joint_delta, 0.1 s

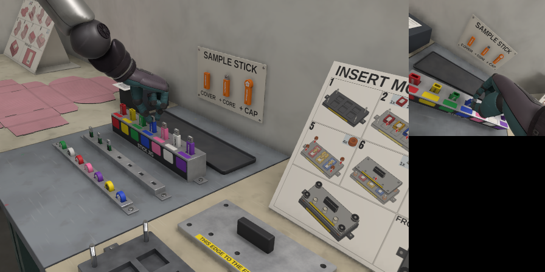R joints -23 49 -27 108 -27 -16 49, 602 12 94, 9 0 -100, 99 -14 9, 0, tips 14 37 124, 16 58 126, 7 45 63, -10 43 56, -22 42 51. Torso joints 737. Base. Camera 145 -735 447, 58 70 -42, 78 -63 1

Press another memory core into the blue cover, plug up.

R500500500500501500500506t501495500i499504500m500499505r500498506l501497504 B500500500
